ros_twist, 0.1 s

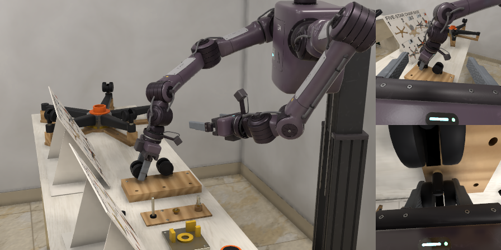R 593 84 48, 34 9 -94, -27 96 0, 49. L 380 243 279, 61 -78 -15, -79 -61 -2, 110. Base. Camera 505 1673 735, -4 -95 -31, -100 5 0

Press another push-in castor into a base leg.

right_twist: {linear: {x: 0.004, y: -0.015, z: 0.135}, angular: {x: 0.00, y: 0.00, z: 0.00}}
right_gripper: {position: 0.038}
left_twist: {linear: {x: 0.000, y: 0.000, z: 0.000}, angular: {x: 0.00, y: 0.00, z: 0.00}}
left_gripper: {position: 0.110}
cmd_vel: {linear: {x: 0.000, y: 0.000}, angular: {z: 0.00}}
